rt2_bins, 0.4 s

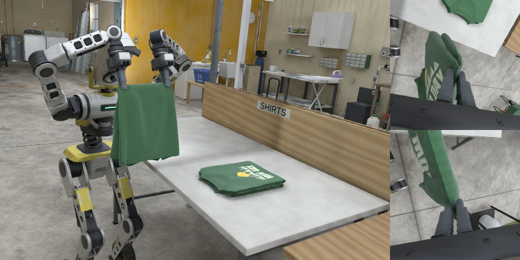R 386 -109 1248, 37 0 -93, 93 -3 37, 7. L 388 104 1248, 37 0 -93, 93 -3 37, 8. Base. Camera 1538 -812 1465, -69 67 -27, 68 73 8

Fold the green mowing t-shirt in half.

0 128 128 128 128 128 128 244 128 128 128 128 128 128 241 128 128 95
